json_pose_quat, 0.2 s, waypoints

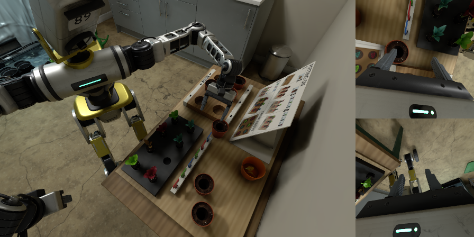R 403 -220 174, -34 2 -94, -6 -100 0, 54. L 317 415 134, 18 -38 -91, -90 -44 1, 90. Base. Camera 669 50 748, -52 28 -81, 48 88 0
{"right": {"position": [0.403, -0.220, 0.174], "rotation": [0.006, -0.984, 0.031, 0.173], "gripper": 0.054}, "left": {"position": [0.317, 0.415, 0.134], "rotation": [0.116, 0.828, -0.518, 0.180], "gripper": 0.090}, "base": [0.000, 0.000, 0.000]}

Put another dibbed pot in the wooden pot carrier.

{"right": {"rotation": [0.007, -0.984, 0.032, 0.173]}, "left": {"position": [0.360, 0.383, 0.136], "rotation": [0.115, 0.828, -0.517, 0.183]}}
